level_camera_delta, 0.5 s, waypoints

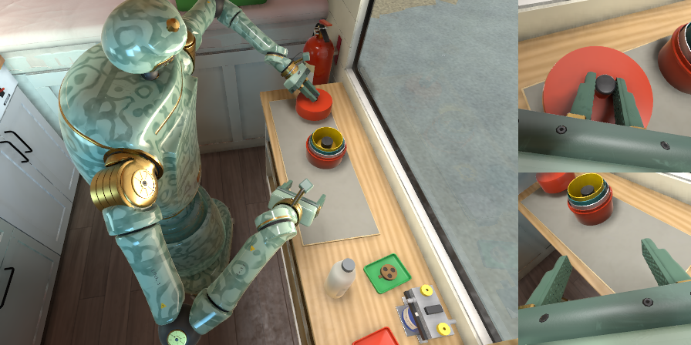R 103 715 435, 41 53 74, 87 0 -49, 86. L 188 808 920, 71 60 -38, -47 0 -88, 22. Base. Camera 901, -2 82 57, 100 3 0

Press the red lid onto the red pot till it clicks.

R500500500 L511411388500520499479 B500500500
